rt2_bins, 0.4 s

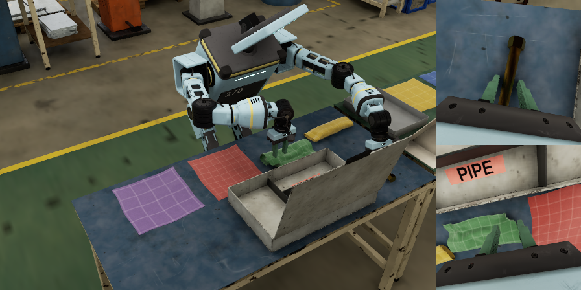R 534 -95 96, 0 0 -100, 0 -100 0, 38. L 756 276 19, 31 -5 -95, -18 -98 -1, 38. Base. Camera 1682 -1077 1272, -68 41 -61, 52 86 -1

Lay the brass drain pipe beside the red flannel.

0 128 128 128 128 128 128 167 129 128 127 128 128 128 255 128 128 128
